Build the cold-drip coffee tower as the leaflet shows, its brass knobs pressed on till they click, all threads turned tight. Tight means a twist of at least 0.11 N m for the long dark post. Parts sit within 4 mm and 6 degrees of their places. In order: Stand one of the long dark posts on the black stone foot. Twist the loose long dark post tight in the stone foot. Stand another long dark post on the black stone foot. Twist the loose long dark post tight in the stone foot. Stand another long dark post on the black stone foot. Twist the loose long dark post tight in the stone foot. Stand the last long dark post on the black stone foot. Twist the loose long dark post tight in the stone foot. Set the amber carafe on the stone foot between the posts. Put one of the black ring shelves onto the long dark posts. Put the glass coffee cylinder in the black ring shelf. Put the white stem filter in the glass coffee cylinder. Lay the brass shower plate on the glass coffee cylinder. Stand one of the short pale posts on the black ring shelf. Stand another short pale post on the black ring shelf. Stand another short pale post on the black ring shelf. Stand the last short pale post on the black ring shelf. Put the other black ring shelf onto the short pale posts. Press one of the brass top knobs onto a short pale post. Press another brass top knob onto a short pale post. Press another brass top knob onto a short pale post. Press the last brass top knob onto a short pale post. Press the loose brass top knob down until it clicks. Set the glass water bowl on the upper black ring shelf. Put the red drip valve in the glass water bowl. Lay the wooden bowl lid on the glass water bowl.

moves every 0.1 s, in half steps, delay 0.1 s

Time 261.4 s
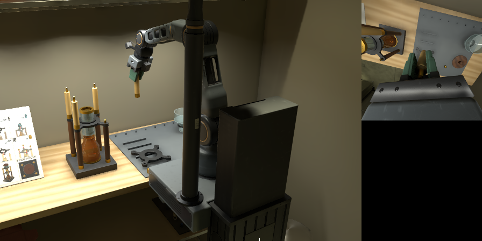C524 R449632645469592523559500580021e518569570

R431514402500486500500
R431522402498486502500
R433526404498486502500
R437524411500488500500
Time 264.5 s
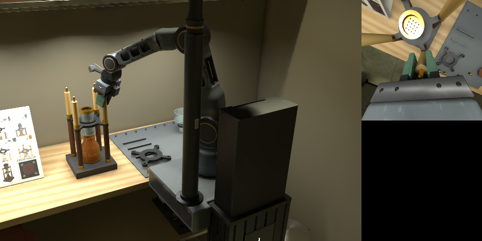C524 R424646609465592518545500589021e512570565

hold
hold
hold
hold
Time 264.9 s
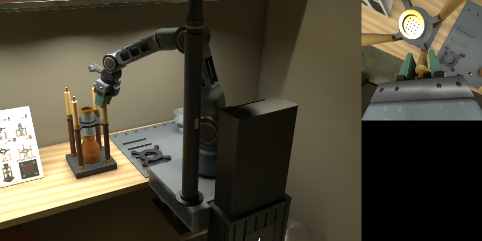C524 R423646609465592517545501589036e512570565

hold
hold
R507480497
R517456493
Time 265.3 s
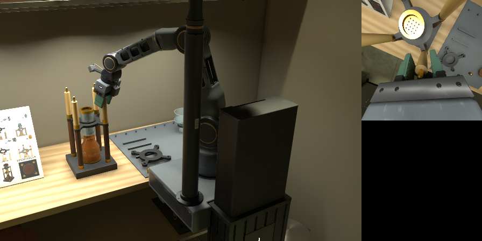C524 R424645609465592517545501589036e513570565

R524438488
R528434488
R534446502498504498500
R542464515499508496500
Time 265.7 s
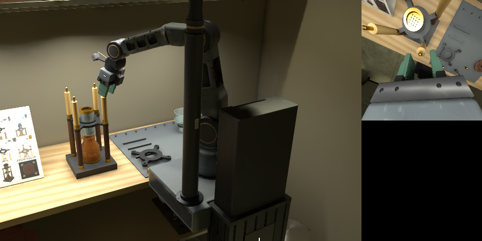C524 R430631607466592517546501589036e521568561

R547488524497510493500
R547512524495512491500
R545546523494516489500
R545580523494520489500
